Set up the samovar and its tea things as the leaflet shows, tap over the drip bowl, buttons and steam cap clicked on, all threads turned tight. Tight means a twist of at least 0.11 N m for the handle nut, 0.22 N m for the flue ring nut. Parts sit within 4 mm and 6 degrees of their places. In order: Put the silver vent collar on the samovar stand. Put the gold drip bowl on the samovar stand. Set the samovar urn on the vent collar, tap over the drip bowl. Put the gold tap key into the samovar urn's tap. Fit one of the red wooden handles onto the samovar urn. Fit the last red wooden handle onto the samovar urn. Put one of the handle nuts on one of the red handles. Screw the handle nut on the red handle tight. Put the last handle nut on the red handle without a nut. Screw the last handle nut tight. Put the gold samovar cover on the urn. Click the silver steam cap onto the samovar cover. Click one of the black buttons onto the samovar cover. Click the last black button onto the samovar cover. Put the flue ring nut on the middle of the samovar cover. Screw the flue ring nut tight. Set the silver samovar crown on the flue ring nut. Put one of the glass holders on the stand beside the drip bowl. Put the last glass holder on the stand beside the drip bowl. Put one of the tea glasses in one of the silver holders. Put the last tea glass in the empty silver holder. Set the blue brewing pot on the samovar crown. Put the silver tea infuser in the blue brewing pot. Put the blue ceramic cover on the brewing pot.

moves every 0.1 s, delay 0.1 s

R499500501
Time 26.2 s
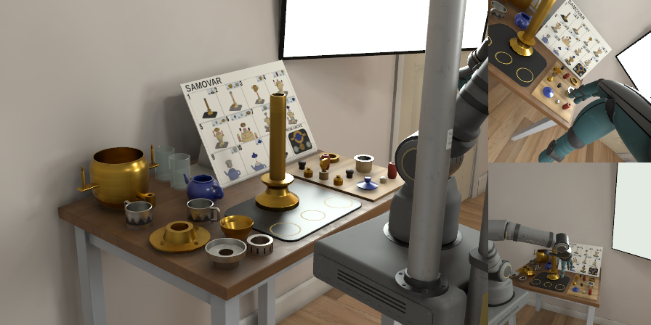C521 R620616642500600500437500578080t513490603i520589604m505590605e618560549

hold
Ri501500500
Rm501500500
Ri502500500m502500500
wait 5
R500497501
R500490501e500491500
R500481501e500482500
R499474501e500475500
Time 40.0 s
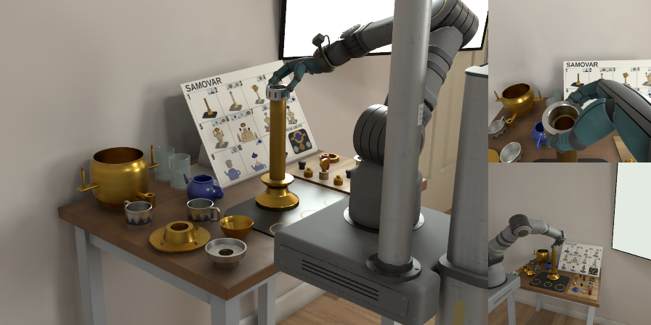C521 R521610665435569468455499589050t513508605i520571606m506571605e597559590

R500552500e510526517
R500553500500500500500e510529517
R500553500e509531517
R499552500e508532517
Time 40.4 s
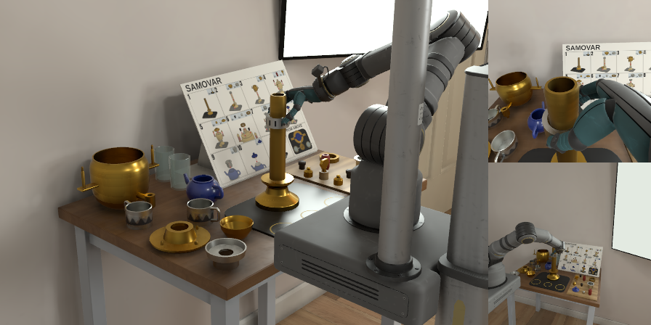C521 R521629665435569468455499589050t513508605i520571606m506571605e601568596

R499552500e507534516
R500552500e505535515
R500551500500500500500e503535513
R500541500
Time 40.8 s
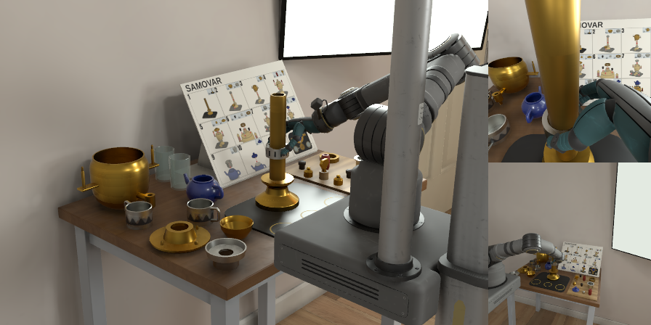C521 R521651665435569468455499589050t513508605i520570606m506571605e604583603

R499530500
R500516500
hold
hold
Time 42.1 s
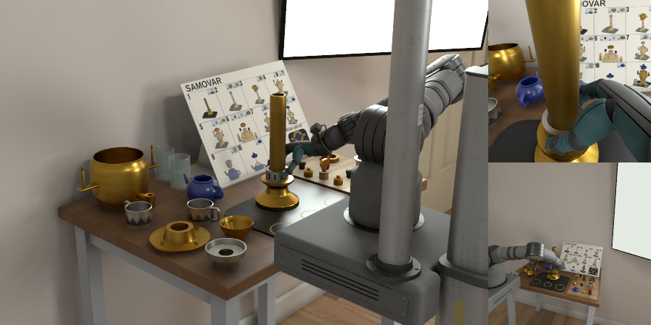C521 R521661665435569468455499589055t513505605i520573606m506573605e604589605

Rt500490500i500509500m500509500
Rt500493500i500507500m500507500
hold
R502499501
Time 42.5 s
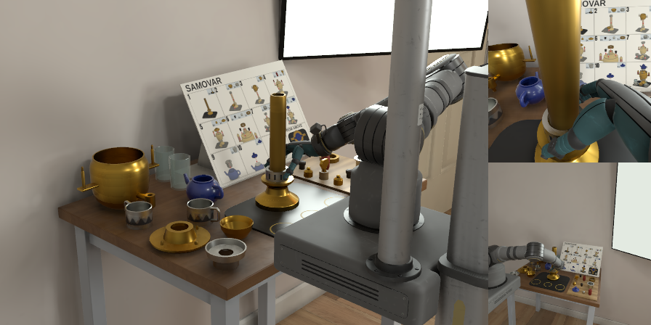C521 R521661665435569468455499589072t513497605i520581606m506582606e604589605

R513495506
R525490512
R535486512500498499500
R539485505501496498500t500496500i500504500m500504500
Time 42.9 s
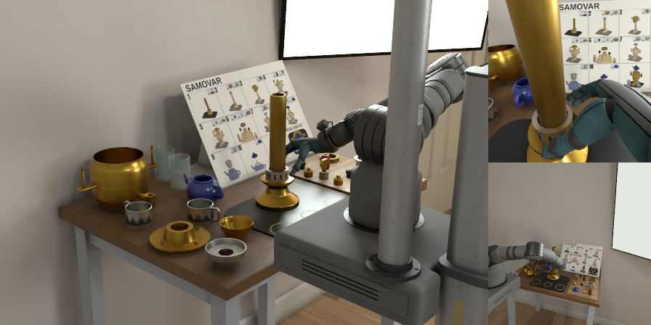C521 R528658668436569467454499589072t513497605i520581606m506582605e606588603

R540489486502492496500t500493498i500506499m500508500
R538494467503488495500i500507499
R534498452503486494500
R530499447503486494500
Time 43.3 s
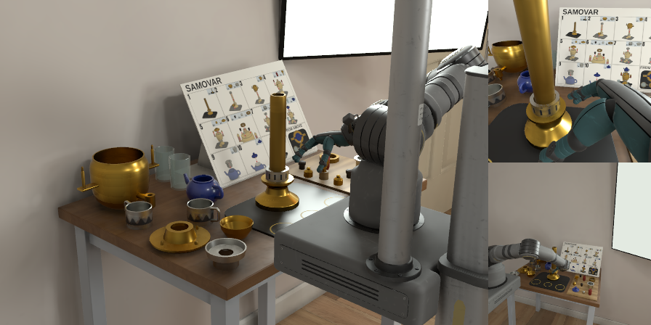C521 R541656661442573463445499584080t513491603i520587605m506589606e610584598

R526500443504486494500t500499500
R520501441504486495500e512479466
R512503439504485495500
R502504438504485495500
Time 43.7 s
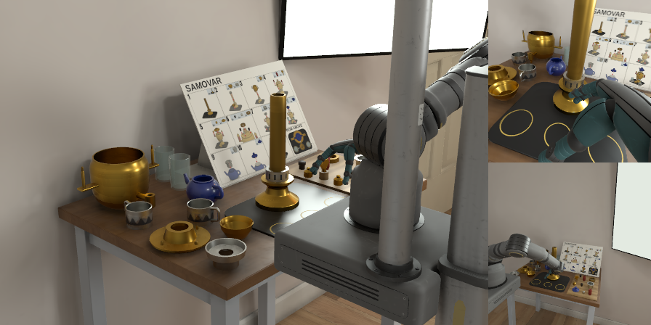C521 R552656637456580459430499572080t513489603i520589604m506589606e617575582

R488506441504485495500
R473508446505485495500
R457510462505484495500
R445510477506484495500
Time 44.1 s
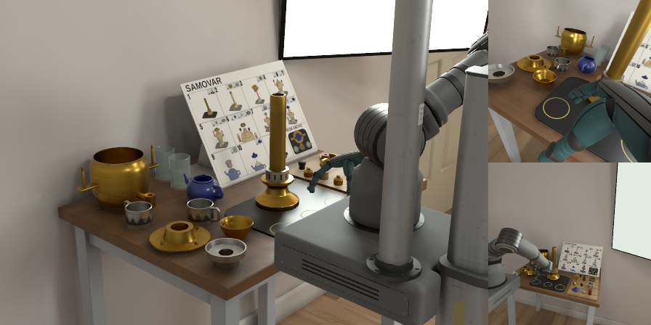C521 R544659618469585457418500557080t513489603i520589604m506589606e616570577

R438510489506485496500
R436509493506486497500
R436509496506487497500
R437510501506487498500
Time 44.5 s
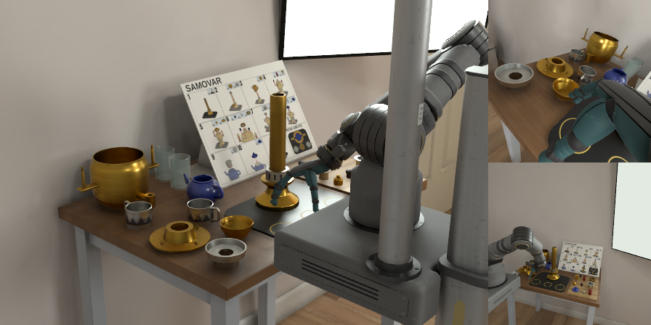C521 R522663614482589459409500541080t513489603i520589604m506589606e605570594

R438511509507487498500
R441512515507487498500
R448514518507488498500
R459515517506489499500
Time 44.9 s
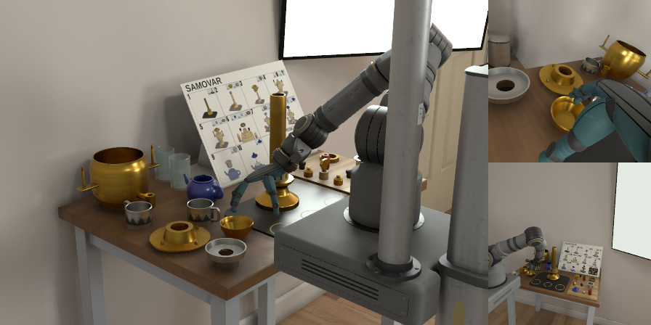C521 R503667617490592463404500527080t513489603i520589604m506589606e591573606

R476511512504493499500
R490505506
hold
hold
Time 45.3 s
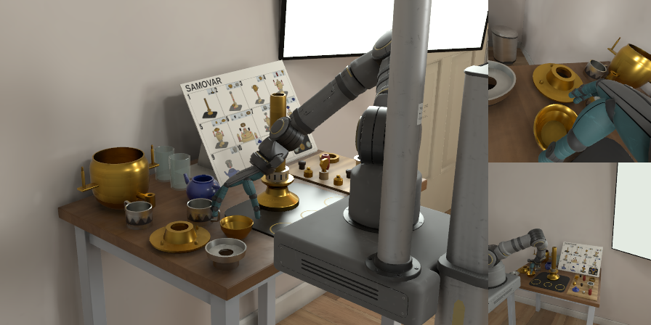C521 R495671621494594466402501518080t513489603i520589604m506589606e579577613

hold
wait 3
R500506500
R500512500500500501500
R500515500
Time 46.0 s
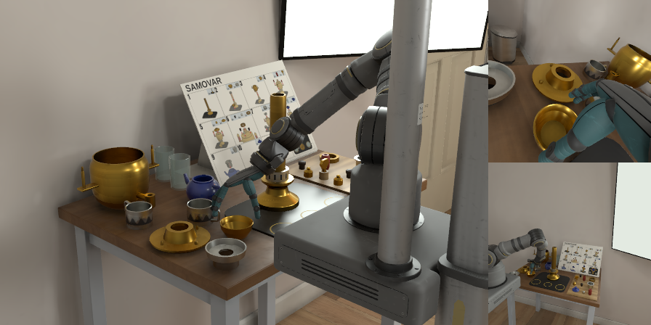C521 R495671621494594467402500519080t513489603i520589604m506589606e579577613

R500513500
R500509500
R500504500
hold
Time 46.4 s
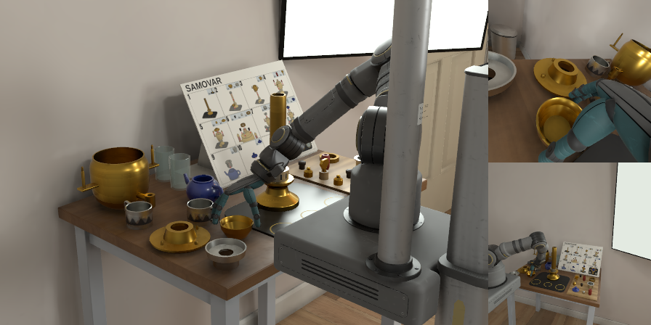C521 R495676621493594466402500519080t513489603i520589604m506589606e579582614

Rt500508501i500494501m500497499
Rt500513501i500488501m500492499
Rt500516501i500486501m500488500
Rm500487500
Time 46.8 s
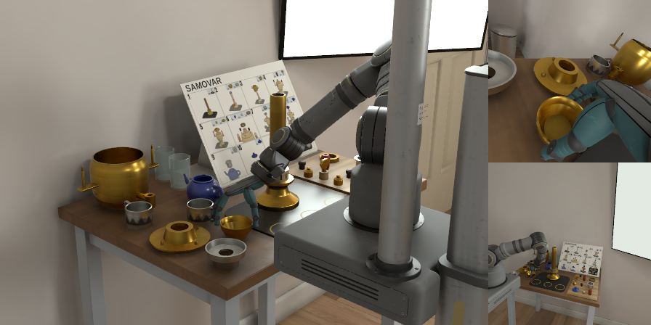C521 R495676621493594467402499519071t513498604i520582605m506582605e579582614

Rt500500501i500501500m500487500
Rt500507501i499495501m500498500
Rt500515501i499493501m500497500
Rt500522500i499492501m500498500
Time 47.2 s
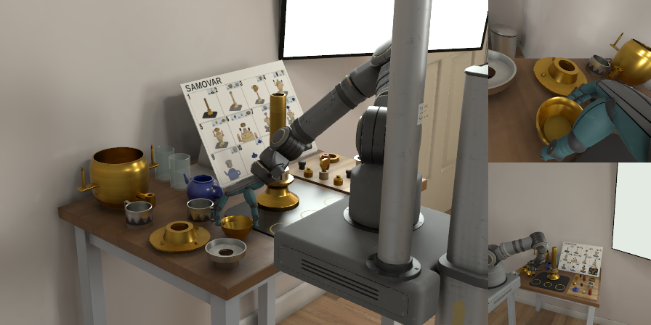C521 R495676621493594467402499519071t513496604i520581605m506579605e579582614

Ri500492501m500495500
Rt501517500i499490501m500493500
hold
hold
R505488503e502489495
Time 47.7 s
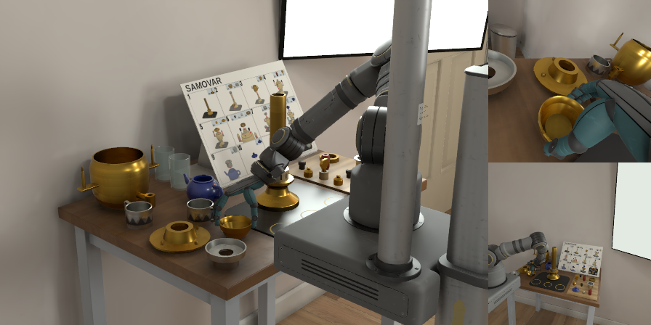C521 R495676621493594467402499519069t512500604i520582605m506581605e579582614

R512479507500499500500
R527476514500497500500
R540481520500496500500
R550487525500496500500
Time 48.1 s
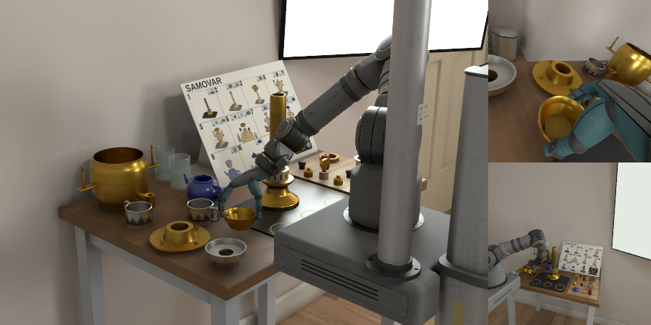C521 R501670624494594467401499517069t513500604i520582605m505581605e586577610

R553492527500496500500
R554496527500496500500
R554499527501496500500
R553502527500496500500
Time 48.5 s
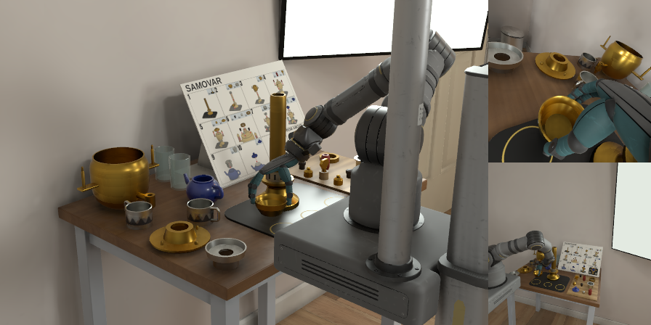C521 R520667634495594467401499512069t512500604i520582605m505581605e597579606

R551504526500496500500
R543509522500496500500e509512499
R534513517
R519512510500498499500
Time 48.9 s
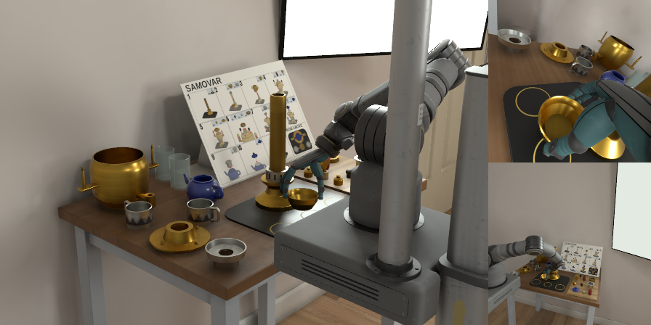C521 R538669643496594467400498507069t513500604i520582605m505581605e601584605

hold
hold
hold
R500504500501500500500
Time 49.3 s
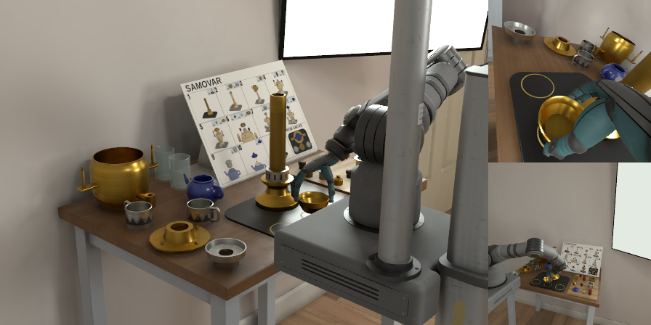C521 R542672645497594467400499506069t513500604i520582605m505581605e601585605

R500508500501500499500
R500510500
R499508500
hold
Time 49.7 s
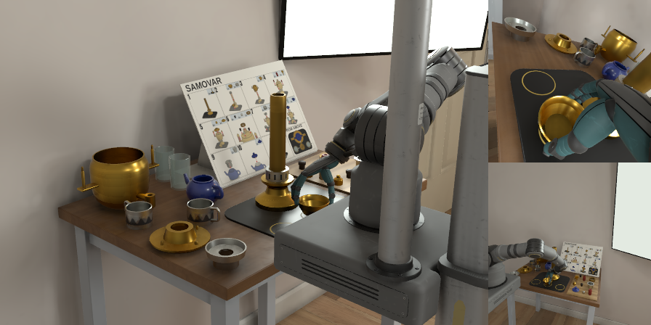C521 R542674645498595468400500506069t513500604i520582605m505581605e601586606

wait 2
Rt501508501i500495501m500496500
Rt500499500i500499500m500499500
Ri500501500m500501500
Rt500499500i500502500m500502500
Rt500499500i500502500m500503500
Rt500498500i500503500m500503500
Rt500491499i500506499m500506500
Rt500493499i499504499
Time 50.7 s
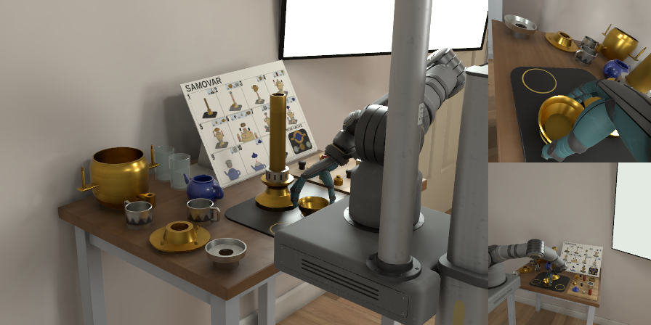C521 R542675645498595468400500506075t513497604i521586605m506584605e601587606

Ri499501500m500503500
hold
Ri500499501
hold
hold
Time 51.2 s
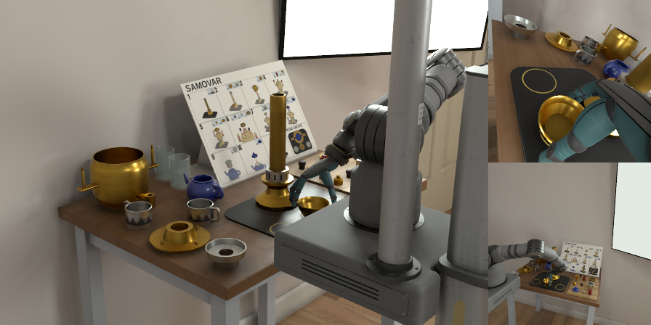C521 R542675645498595468400500506080t513490603i520589604m506589605e601587606

hold
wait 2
R498494498
R496483495501501501500
R487476486501503502500t500511502i500495501m500494500
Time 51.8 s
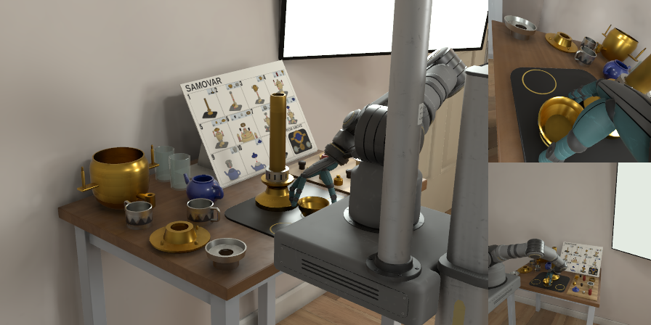C521 R541673644497595468400499506080t513490603i520588605m506589605e602585605

R473477474501505503500t500516502i500489501m500488500
R459480466501506504500t500516501i500488500m500488500
R450482466502506504500t500512500i500489500m500488500
R446482471502506505500t500510499i500490499m500488500
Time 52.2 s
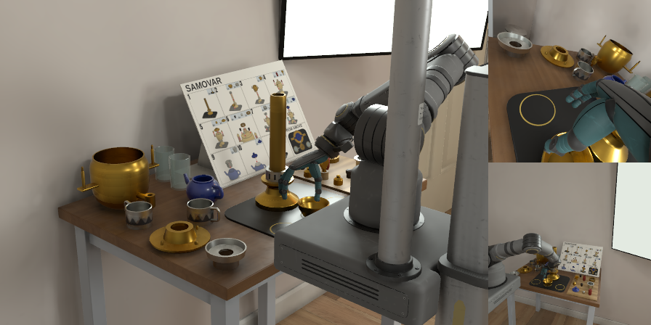C521 R531666635492595470401496512060t513505605i520577605m506578605e603579602

R443482478502506504500t500507500i500488500m500488500
R441481484502506504500t500507500i500490500m500493500
R439481489502506504500i500495500m500495500
R439481493502506504500t500501500i501500500m500499500
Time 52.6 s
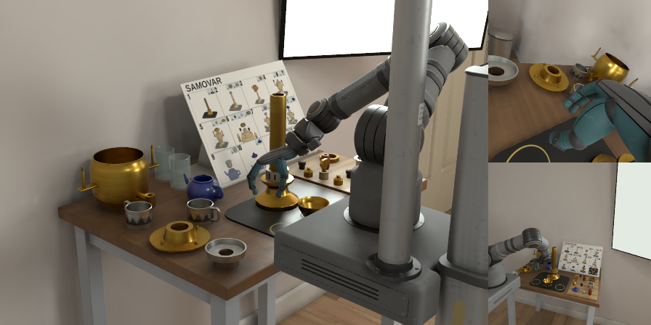C521 R510659627486595474402491519039t513513604i520564605m506566605e598573602

R439481498502506504500t500505499i500498499m500497499
R439481504502506504500t500499500i500499500m500499500
R439481508502506504500t500505500i500497500m500497500
R439482513503506504500t500500501i500500501m500499501
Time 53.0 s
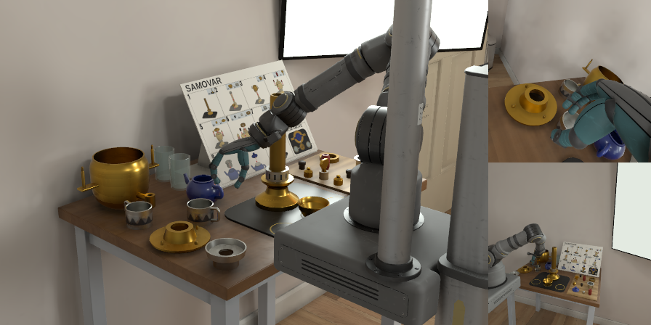C521 R487652627480595477404486526034t513516604i520563605m505563605e584570607

R440483517503507504500t500505500i500498500m500498500
R442484523503507504500t500498500i500501500m500501500
R444486527503506504500
R446488532503506504500i500501500m500501500
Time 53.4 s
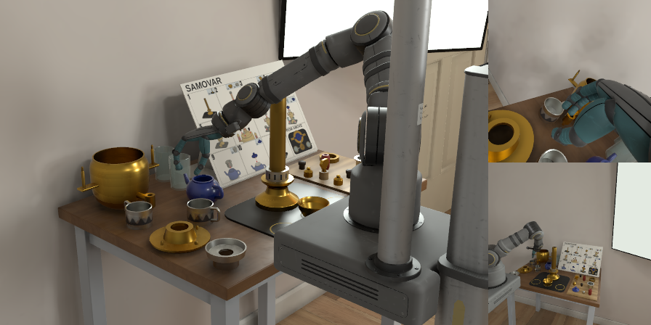C521 R462645634473595482408480534033t513517605i520562605m505563605e563569610

R448490537504506503500t500499500
R452493543504507503500e453519501
R457497548504507503500
R466505547504507504500
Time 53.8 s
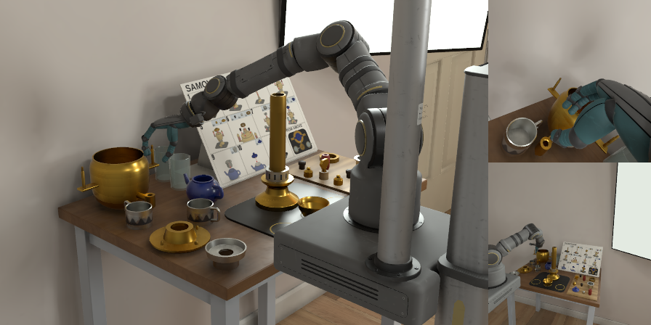C521 R446642646469594487411476539034t513516604i520563605m506563605e550573611

R477513543504507503500
R488516532503506503500
R496510518
hold
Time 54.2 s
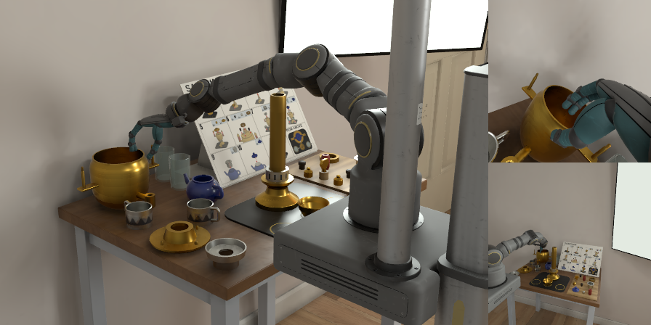C521 R437647661464593493415471545034t513516604i520563605m506563605e538587612

R501501502
hold
hold
R500508501
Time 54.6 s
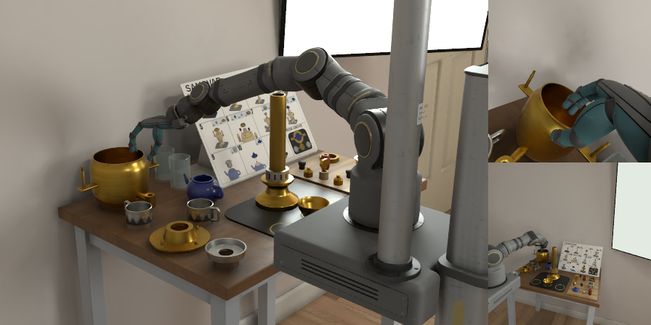C521 R437647661464593493416471545034t513516604i520563605m506563605e538587612

R501517501501500499500
R501526501
R501528501
R500525500
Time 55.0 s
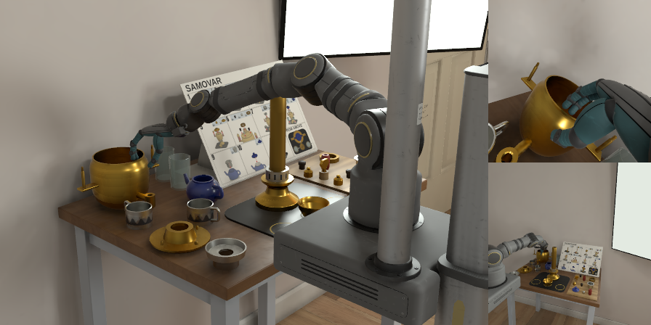C521 R437655661465593494415471545034t513516604i520563605m506563605e537592613

R500519500
R500511500
hold
hold
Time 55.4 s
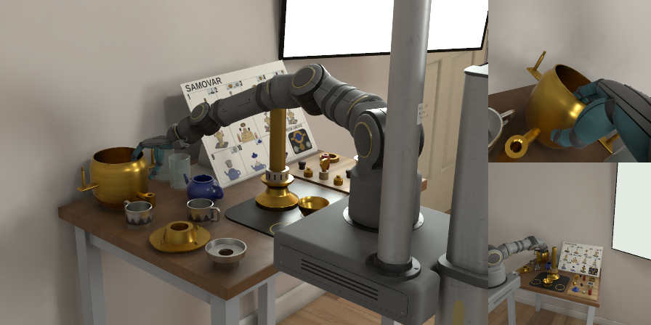C521 R437660661465593494415471545034t513516604i520563605m506563605e537596613

R501500500t500503500i500497500m500497500
Rt500505500i500495500m500495500
Rt500505500i500495500m500495500
Rt500505500i500495500m500495500
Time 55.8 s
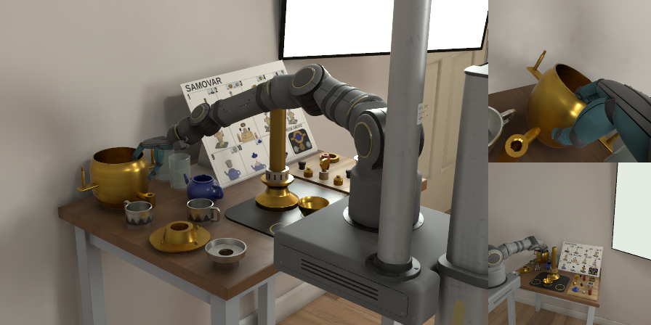C521 R437660661465593494415471545026t513520604i520559605m505559605e537596613

Rt500504500i500495500m500495500
Rt500504500i500495500m500495500
Rt500504500i500495500m500495500
Rt500504500i500499500m500495500
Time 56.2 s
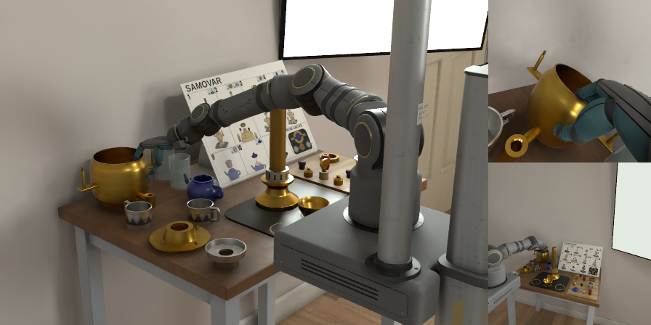C521 R437660661465593494415471545018t513524605i520554605m505554605e537596613

Rt500504500i500501500m500495500
Rt500505500i500501500m500495500
Rt500505500m500495500
Rt500505500m500495500
